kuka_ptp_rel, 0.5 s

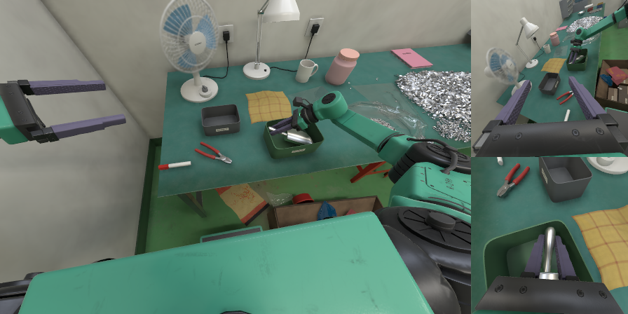R joints 49 62 -70 64 -52 58 -89, 522 -247 811, 26 63 -73, 92 -39 0, 21. L joints -10 58 36 118 -64 72 -57, 406 196 1121, 51 -78 -37, -86 -44 -25, 80. Torso joints 720. Camera 119 -12 1335, 49 -8 -87, -17 -99 0

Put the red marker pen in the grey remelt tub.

R: GRIP(36.3)
